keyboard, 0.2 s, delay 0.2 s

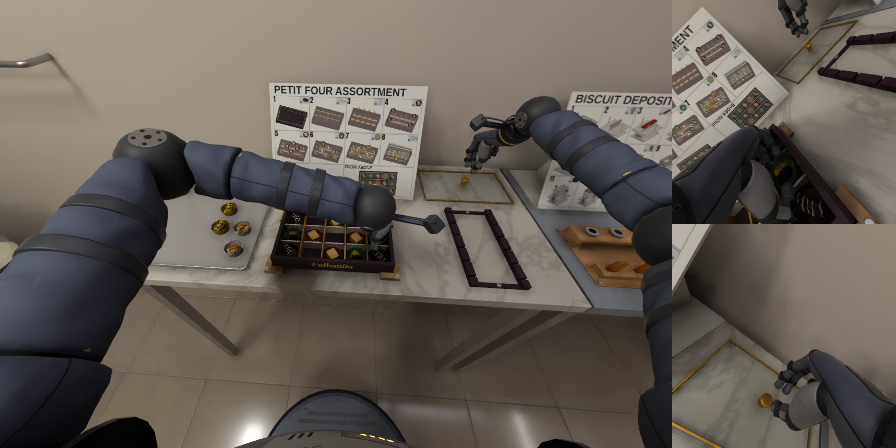R 404 407 596, 0 100 1, 7 -1 100, 14, tips 15 32 124, 24 62 125, 7 61 125, -10 40 66, -21 39 59. L 103 456 366, 0 100 0, -29 0 -96, 24, tips 16 -20 106, 16 -74 107, 6 -45 64, -10 -42 57, -22 -42 52. Base. Head 2 48. Camera 483, 0 74 67, 100 0 0

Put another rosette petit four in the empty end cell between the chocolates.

R> x1 L> thumb -2 3 1 index 0 -5 1
